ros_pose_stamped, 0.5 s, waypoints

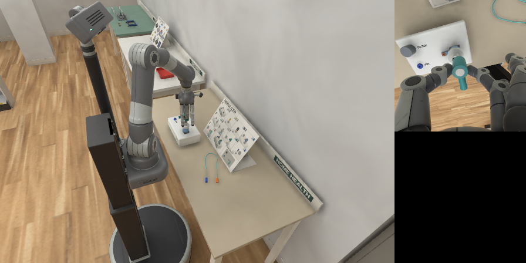R 391 314 239, -1 -5 -100, -26 -96 5, 24, tips 0 -26 175, 30 94 177, 0 22 178, -30 98 175. Base. Camera 0 -812 1169, 29 69 -67, 93 -36 3
pose: {position: {x: 0.3912, y: 0.3141, z: 0.2390}, orientation: {x: 0.991, y: -0.133, z: -0.002, w: 0.026}}
gripper: {position: 0.0239}
thumb: {thumb_x: 0.0000, thumb_y: -0.0256, thumb_z: 0.1751}
index: {index_x: 0.0303, index_y: 0.0944, index_z: 0.1767}
middle: {middle_x: 0.0000, middle_y: 0.0216, middle_z: 0.1776}
ring: {ring_x: -0.0303, ring_y: 0.0981, ring_z: 0.1755}
base: {forward: 0.0000, left: 0.0000, turn_left: 0.000}

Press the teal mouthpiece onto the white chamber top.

pose: {position: {x: 0.3863, y: 0.3236, z: 0.2254}, orientation: {x: 0.991, y: -0.130, z: -0.003, w: 0.024}}
gripper: {position: 0.0091}
thumb: {thumb_x: 0.0000, thumb_y: -0.0006, thumb_z: 0.1645}
index: {index_x: 0.0303, index_y: 0.0943, index_z: 0.1768}
middle: {middle_x: 0.0000, middle_y: -0.0174, middle_z: 0.1576}
ring: {ring_x: -0.0303, ring_y: 0.0980, ring_z: 0.1755}
